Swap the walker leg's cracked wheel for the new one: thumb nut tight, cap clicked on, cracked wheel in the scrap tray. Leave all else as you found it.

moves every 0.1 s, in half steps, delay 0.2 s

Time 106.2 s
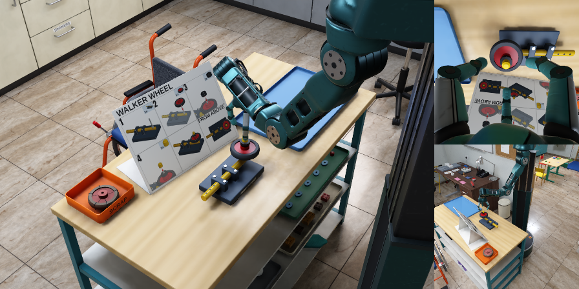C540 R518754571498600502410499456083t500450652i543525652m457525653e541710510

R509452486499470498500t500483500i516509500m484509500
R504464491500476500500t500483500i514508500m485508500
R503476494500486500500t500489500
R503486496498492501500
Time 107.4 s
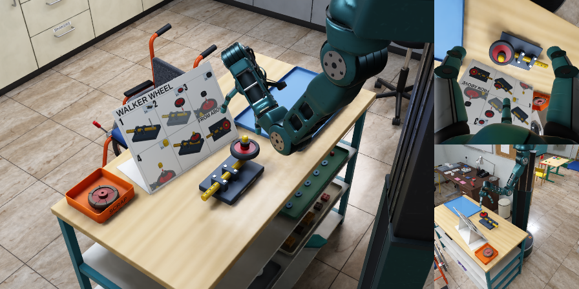C540 R520739567498600501428499430148t500416653i573542653m427542653e543712507

hold
hold
hold
hold
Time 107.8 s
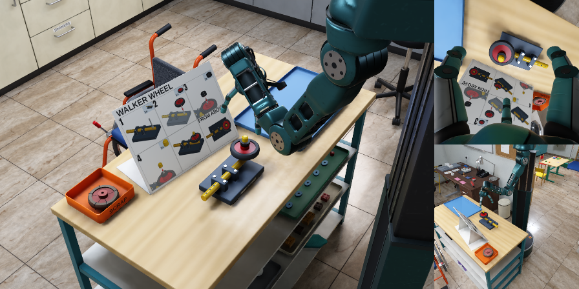C540 R520739567498600501428499430148t500416653i573542653m427542653e543712507

done
